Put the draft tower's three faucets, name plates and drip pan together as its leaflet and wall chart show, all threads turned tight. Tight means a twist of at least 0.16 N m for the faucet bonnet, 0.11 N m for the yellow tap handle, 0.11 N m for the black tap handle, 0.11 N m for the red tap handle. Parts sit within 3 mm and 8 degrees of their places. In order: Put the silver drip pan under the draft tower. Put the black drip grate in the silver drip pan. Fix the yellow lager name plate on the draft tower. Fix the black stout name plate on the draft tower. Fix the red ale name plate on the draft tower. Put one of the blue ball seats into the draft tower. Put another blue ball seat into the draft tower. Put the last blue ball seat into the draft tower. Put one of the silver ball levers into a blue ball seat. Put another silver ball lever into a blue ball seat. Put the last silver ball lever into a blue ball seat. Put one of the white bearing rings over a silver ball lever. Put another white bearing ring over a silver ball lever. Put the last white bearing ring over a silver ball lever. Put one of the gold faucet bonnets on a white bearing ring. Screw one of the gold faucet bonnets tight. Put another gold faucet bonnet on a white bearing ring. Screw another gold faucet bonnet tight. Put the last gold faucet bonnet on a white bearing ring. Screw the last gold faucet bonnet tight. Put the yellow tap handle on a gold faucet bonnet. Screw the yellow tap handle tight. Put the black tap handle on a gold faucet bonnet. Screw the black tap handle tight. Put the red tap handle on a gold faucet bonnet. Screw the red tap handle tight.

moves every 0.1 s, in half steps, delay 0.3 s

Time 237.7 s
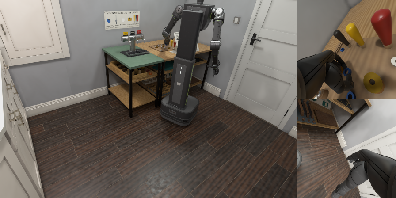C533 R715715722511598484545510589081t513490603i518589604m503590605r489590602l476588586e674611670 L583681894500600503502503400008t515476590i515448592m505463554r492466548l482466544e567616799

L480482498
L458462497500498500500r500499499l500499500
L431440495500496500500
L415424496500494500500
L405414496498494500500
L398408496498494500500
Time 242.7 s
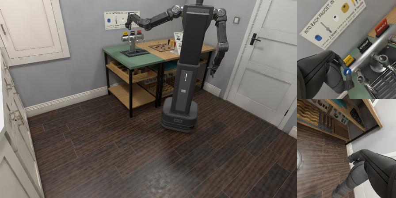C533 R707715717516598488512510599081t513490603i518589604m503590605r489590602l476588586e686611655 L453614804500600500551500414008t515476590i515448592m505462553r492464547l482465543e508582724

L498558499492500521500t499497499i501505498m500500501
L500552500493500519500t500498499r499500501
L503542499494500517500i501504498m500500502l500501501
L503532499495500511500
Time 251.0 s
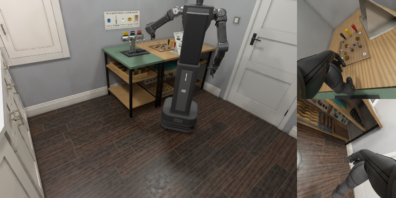C533 R707715717516598488512510599081t513490603i518589604m503590605r489590602l476588586e686611655 L531648834500600502448501415019t513482590i514439591m505463562r491467555l482467550e517595740

L576540526501524498500
L560530521501520498500
L539518513501514498500
hold
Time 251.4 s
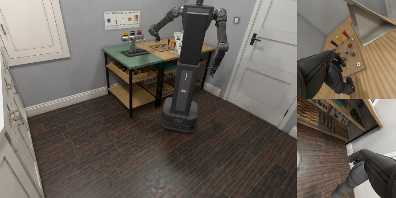C533 R707715717516598488512510599081t513490603i518589604m503590605r489590602l476588586e686611655 L547657840501600502436502423019t513482590i514439591m505463562r491467555l482467550e525601749

hold
hold
hold
B503499500
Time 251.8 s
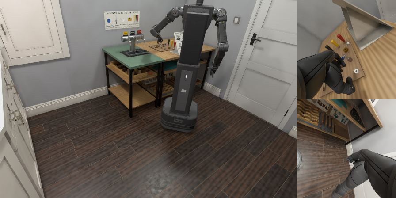C533 R707715717516598488512510599081t513490603i518589604m503590605r489590602l476588586e686611655 L553660842502600502430502429019t513482590i514439591m505463562r491467555l482467550e530603754

B512497500
L502500501 B525494500
B538491500
B548488501
B554487501
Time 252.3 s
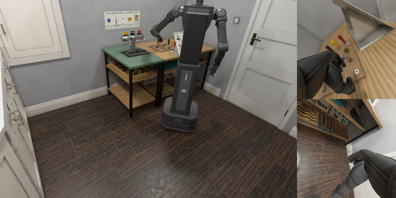C533 R708714718516598489512509599081t513490603i518589604m503590605r489590602l476588586e687611656 L554660843502600502430503429019t513482590i514439591m505463562r491467555l482467550e531603756

B555486500
B553487500
B549488501
B541490501
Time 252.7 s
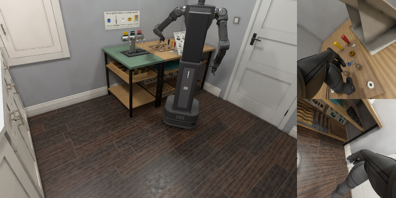C533 R718715736516598488512510599081t513490603i518589604m503590605r489590602l476588586e697611674 L563660861502600502430503428019t513482590i514439591m505463562r491467555l482467550e541603773

B529493500
B516496500
hold
hold
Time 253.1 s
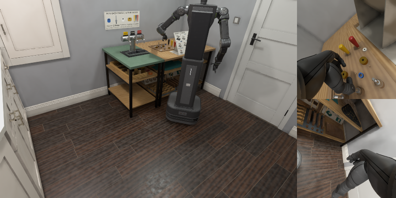C533 R728715756516598488512510599081t513490603i518589604m503590605r489590602l476588586e707611693 L573660881502600502430502428019t513482590i514439591m505463562r491467555l482467550e551603792

hold
hold
hold
hold
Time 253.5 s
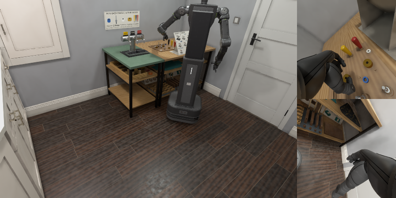C533 R730715759516598488512510599081t513490603i518589604m503590605r489590602l476588586e709611697 L575660884502600502430503428019t513482590i514439591m505463562r491467555l482467550e552603795

hold
hold
L502516497
L504538498
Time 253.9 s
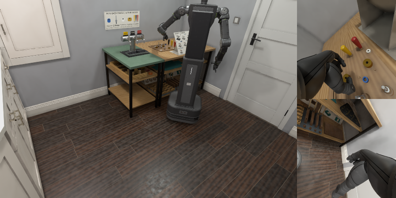C533 R730715759516598488512510599081t513490603i518589604m503590605r489590602l476588586e709611697 L575660884502600502430503428019t513482590i514439591m505463562r491467555l482467550e553603796

L506558499
L506566499
L505566496
L505560496
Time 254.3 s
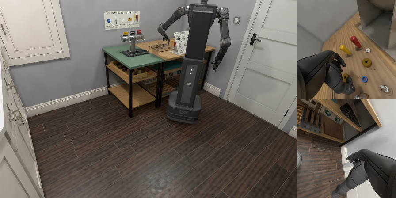C533 R730715759516598488512510599081t513490603i518589604m503590605r489590602l476588586e709611697 L575664884502600502430503428019t513482590i514439591m505463562r491467555l482467550e555605797

L504552498
L504542498
L503524499
L501512498
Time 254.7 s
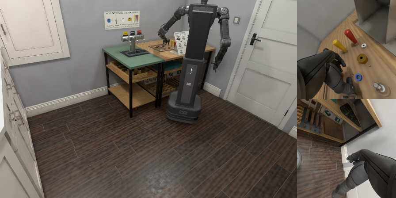C533 R730715759516598488512510599081t513490603i518589604m503590605r489590602l476588586e709611697 L576674884502600502430503428019t513482590i514439591m505463562r491467555l482467550e559607798

hold
hold
hold
L500510500502500501500
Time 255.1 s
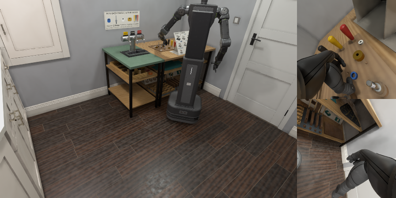C533 R730715759516598488512510599081t513490603i518589604m503590605r489590602l476588586e709611697 L576679884502600502430503428019t513482590i514439591m505463562r491467555l482467550e562608800

L500522500
L502530501
L500532500
L501528498
L501520498
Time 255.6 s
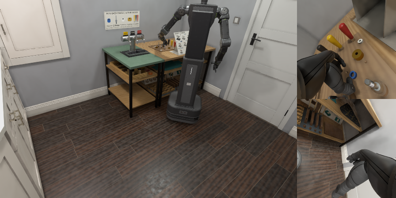C533 R730715759516598488512510599081t513490603i518589604m503590605r489590602l476588586e709611697 L576681884502600502430503428019t513482590i514439591m505463562r491467555l482467550e563609801

L501514498
L501508498
hold
hold
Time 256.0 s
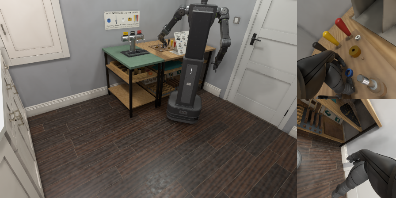C533 R730715759516598488512510599081t513490603i518589604m503590605r489590602l476588586e709611697 L576686884502600502430503428019t513482590i514439591m505463562r491467555l482467550e567609803

hold
Lt501498500i500502500
L501500498t501495500i500505500
hold
Li500505500
Li500505500
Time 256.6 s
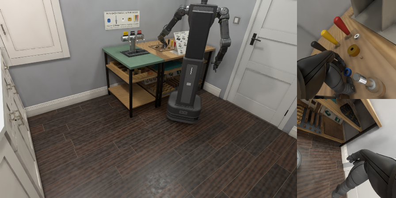C533 R730715759516598488512510599081t513490603i518589604m503590605r489590602l476588586e709611697 L576687884502600502430503428018t513482590i514439591m505463562r491467555l482467550e568609804

Lt500499500
Lt500498500i500505500
Lt500500501i500501500
Lt500498499i500502498r500500499
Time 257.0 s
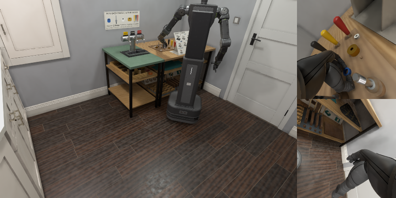C533 R730715759516598488512510599081t513490603i518589604m503590605r489590602l476588586e709611697 L576688884502600502430503428011t514478590i514445591m505463562r491467555l482467550e568609804

Lt501496498i501505497m500500498r500500498l501500498
Lt500494497i501506497m500500497r500500497
hold
Lt500494498i501507498m500500497r500500498l501500498
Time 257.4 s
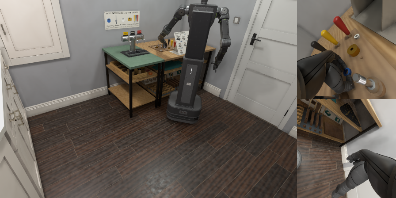C533 R730715759516598488512510599081t513490603i518589604m503590605r489590602l476588586e709611697 L576688884502600502430503428009t514477590i515447591m505463562r491467555l482467550e568609804

Lr500500498
Lm500500497r500500498l500500498
Lr500500498l500500498
hold
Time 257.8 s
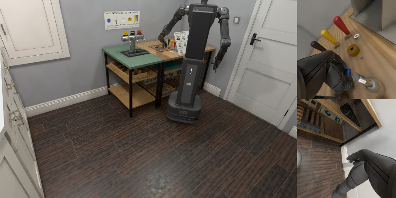C533 R730715759516598488512510599081t513490603i518589604m503590605r489590602l476588586e709611697 L576688884502600502430503428008t514476590i515447591m505463558r492467552l482467547e568609804

Lm500500498r500499498l500499498
hold
L500494500
L500488500m500499498r500499498l500499499
L500478500
L501474498
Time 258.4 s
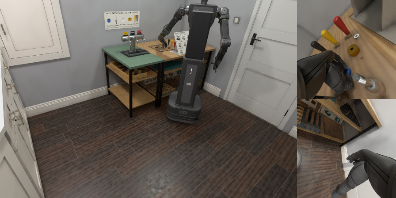C533 R730715759516598488512510599081t513490603i518589604m503590605r489590602l476588586e709611697 L576688884502600502430503428008t514476590i515448592m505463554r492466549l482466544e568609804

L501470498
L501472498
L501478498r500499500
hold
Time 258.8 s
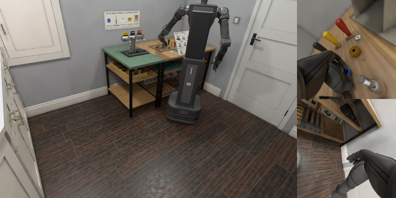C533 R730715759516598488512510599081t513490603i518589604m503590605r489590602l476588586e709611697 L576685884501600503430503428008t514476590i515448592m505462553r492465547l482465543e566609803

hold
hold
hold
L498482496501492503500t501495498i501506497
